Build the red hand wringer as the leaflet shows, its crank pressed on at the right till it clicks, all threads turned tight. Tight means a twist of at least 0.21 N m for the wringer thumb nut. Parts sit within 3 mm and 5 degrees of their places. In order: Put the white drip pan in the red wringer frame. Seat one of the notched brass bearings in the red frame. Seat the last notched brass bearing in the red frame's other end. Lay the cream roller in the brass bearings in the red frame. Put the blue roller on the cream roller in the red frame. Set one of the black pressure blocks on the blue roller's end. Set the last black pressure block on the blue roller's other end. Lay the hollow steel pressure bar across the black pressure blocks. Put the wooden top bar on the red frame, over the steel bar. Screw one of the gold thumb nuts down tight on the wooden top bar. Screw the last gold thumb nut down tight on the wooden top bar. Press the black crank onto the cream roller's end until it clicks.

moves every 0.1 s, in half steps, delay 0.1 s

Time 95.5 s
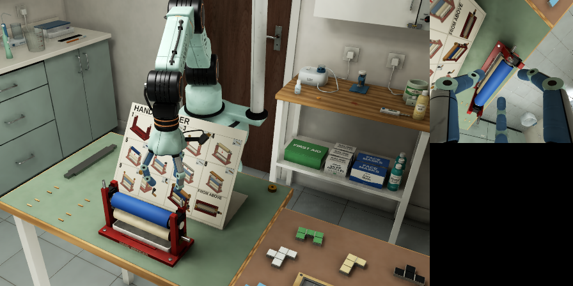C529 R480645464499599490462490408065t500459646i535520647m465520647e489563551

R411488558481476512500
R413496559482474514500
R415502561486474515500
R414506565489474518500
R418512564491472518500
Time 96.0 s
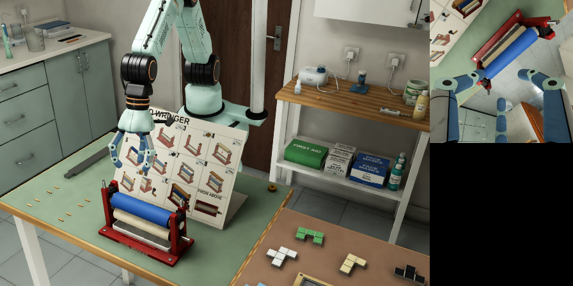C529 R456643480492596472486471405066t500459646i535520647m464521646e483548571

R419516566495470519500
R421522567499468520500
R423526567500466523500
R425532570504464524500
R428532573511464523500
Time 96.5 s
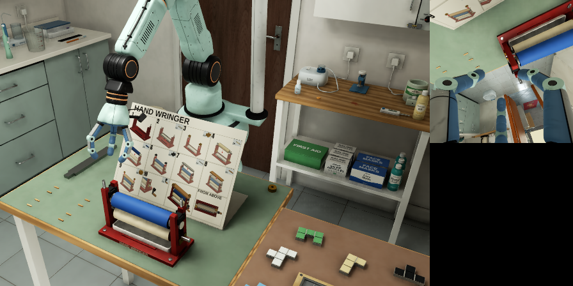C529 R433649498484592464521468408066t500459646i535520647m464521646e479543582

R432534572513464522500
R436536575515464522500
R442538576518466519500
R445538579519466513500
R448540584520468509500
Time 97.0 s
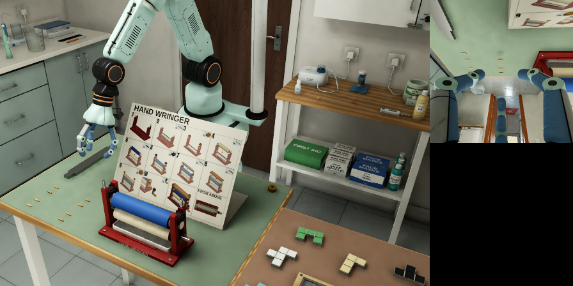C529 R415659519477593470556487418066t500459646i535520647m464521646e473543585

R452542585521470505500
R458546584522470501500
R464550584521472497500
R468552585520476495500
R473554584521478491500
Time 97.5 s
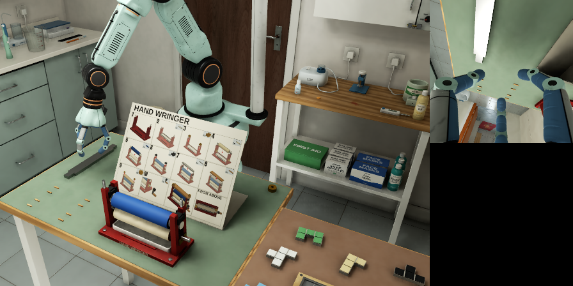C529 R404672542483597482577502436066t500459646i535520647m464521646e463546586

R478556581521480489500
R483554574519482488500
R488544557513486489500
R492534541511490490500
R497526528508494492500
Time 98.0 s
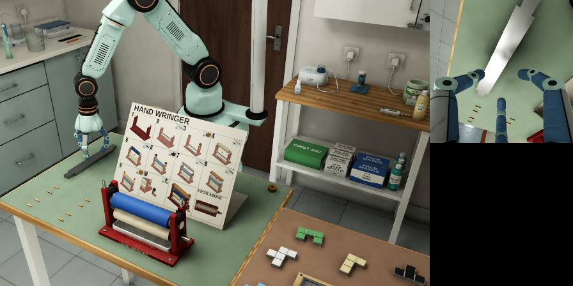C529 R399686562496600496587502450066t500459646i535520647m464521646e450553586

R498518518505496495500
R498510510503498497500
R499506504
R500504502
hold
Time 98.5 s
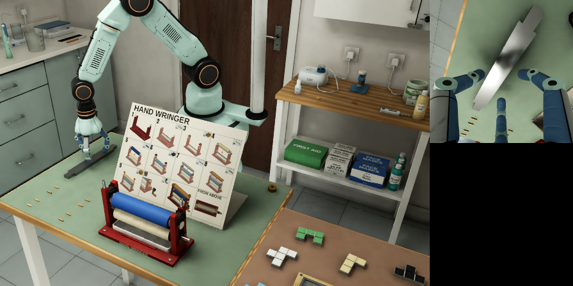C529 R398690566500600499588500453066t500459646i535520647m464521646e445557586

hold
hold
R500508500
R500518500500500498500
R498526500
R498530500
